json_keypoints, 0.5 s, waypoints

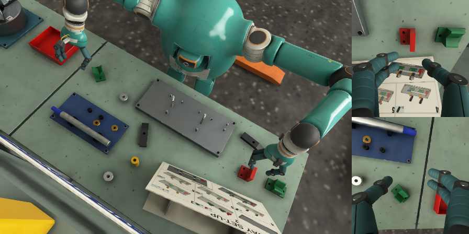R 399 -398 1041, 33 -17 -93, 1 -98 18, 64, tips 0 -42 145, 12 40 147, -12 40 147. L 502 398 987, 20 -4 -98, 16 99 -1, 42, tips 0 30 146, 12 -29 147, -12 -29 147. Camera 803 106 1766, -43 -7 -90, -36 93 9
{"right": {"points": [359.5, -377.3, 1153.0, 398.5, -356.3, 1033.8, 399.1, -439.2, 1049.2], "thumb": [0.0, -41.7, 145.5], "index": [11.5, 39.8, 146.8], "middle": [-11.5, 39.8, 146.8]}, "left": {"points": [477.9, 403.1, 1104.1, 506.8, 428.4, 986.2, 496.8, 367.3, 986.9], "thumb": [0.0, 30.1, 145.7], "index": [11.5, -29.0, 147.0], "middle": [-11.5, -29.0, 147.0]}}

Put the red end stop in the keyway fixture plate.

{"right": {"points": [359.7, -377.3, 1152.1, 398.5, -356.3, 1032.8, 399.2, -439.3, 1048.3], "thumb": [0.0, -41.4, 145.5], "index": [11.5, 40.4, 146.8], "middle": [-11.5, 40.4, 146.8]}, "left": {"points": [477.1, 405.3, 1052.8, 505.0, 433.0, 935.2, 496.9, 370.8, 935.3], "thumb": [0.0, 29.5, 145.7], "index": [11.5, -28.1, 147.0], "middle": [-11.5, -28.1, 147.0]}}
